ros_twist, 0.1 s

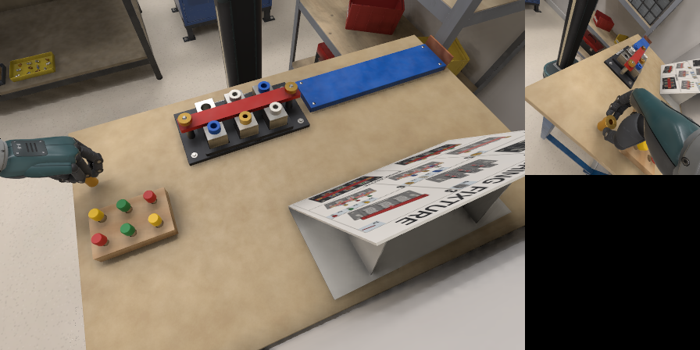R 392 -501 906, 1 0 -100, -18 98 0, 21, tips 15 30 124, 23 66 125, 6 66 125, -10 40 62, -21 40 55. Base. Camera 757 -259 1386, -43 17 -89, 37 93 0

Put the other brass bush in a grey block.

twist: {linear: {x: -0.017, y: 0.069, z: 0.200}, angular: {x: 0.00, y: 0.00, z: 0.00}}
gripper: {position: 0.007}
thumb: {thumb_x: 0.000, thumb_y: 0.000, thumb_z: 0.000}
index: {index_x: 0.000, index_y: 0.000, index_z: 0.000}
middle: {middle_x: 0.000, middle_y: 0.000, middle_z: 0.000}
ring: {ring_x: 0.000, ring_y: 0.000, ring_z: 0.000}
little: {little_x: 0.000, little_y: 0.000, little_z: 0.000}
cmd_vel: {linear: {x: 0.000, y: 0.000}, angular: {z: 0.00}}
